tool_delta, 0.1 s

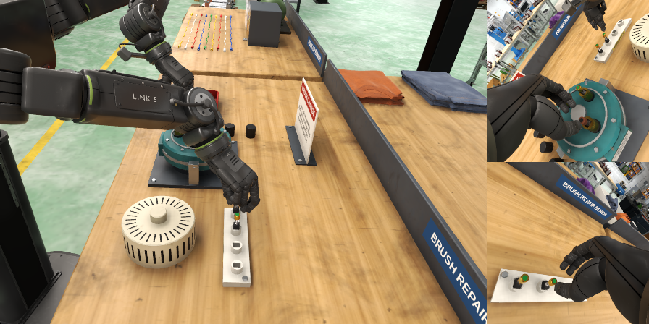R 22 459 536, 0 100 0, 90 0 -45, 19, tips 12 24 104, 20 55 105, 5 55 105, -8 34 56, -18 33 50. L -131 389 794, 0 100 0, -93 0 36, 20, tips 12 -23 104, 20 -56 105, 5 -56 105, -8 -34 55, -18 -33 50. Base. Camera 1435, 4 56 83, 100 -7 0

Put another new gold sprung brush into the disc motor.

R502500501500500500499t500500500i500500500m500500500r500500499l500500500 L498500500t500500500i500500500m500500500r500500500l500500499 B500500500
